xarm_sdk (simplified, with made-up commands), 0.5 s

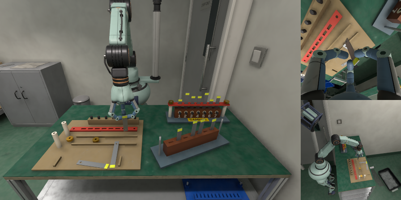R 557 52 152, 6 1 -100, 96 26 6, 18, tips 0 -15 131, 17 8 132, -16 7 133. Base. Camera 1040 156 493, -88 1 -47, 1 100 0
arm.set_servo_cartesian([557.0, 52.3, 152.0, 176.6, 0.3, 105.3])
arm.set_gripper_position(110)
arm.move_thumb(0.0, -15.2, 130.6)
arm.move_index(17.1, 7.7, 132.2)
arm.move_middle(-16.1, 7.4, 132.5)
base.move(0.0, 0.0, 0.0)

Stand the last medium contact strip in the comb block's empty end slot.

arm.set_servo_cartesian([577.9, 170.9, 174.3, 166.1, -1.1, 110.0])
arm.set_gripper_position(21)
arm.move_thumb(0.0, -15.2, 130.7)
arm.move_index(11.1, 6.8, 129.3)
arm.move_middle(-10.2, 6.4, 129.6)
base.move(-0.1, -0.1, 0.0)
